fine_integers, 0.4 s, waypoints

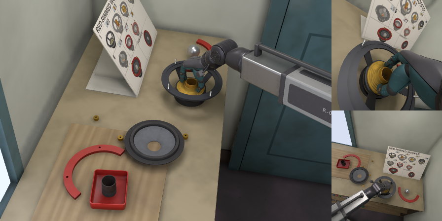R 677 -324 66, -2 -3 -100, 90 -43 0, 58, tips 15 11 122, 24 84 123, 7 84 123, -9 31 78, -18 32 69. Base. Camera 383 818 1059, 23 -68 -70, -92 -37 7
67744,-32384,6579,26421,16615,-492,5828,1473,1090,12223,2391,8415,12313,671,8419,12292,-855,3107,7780,-1770,3165,6919,0,0,0

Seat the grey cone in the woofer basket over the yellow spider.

67678,-32370,13039,26421,16615,-494,5829,1482,1102,12226,2388,8437,12312,669,8412,12289,-862,3097,7737,-1765,3262,7083,6,-1,0
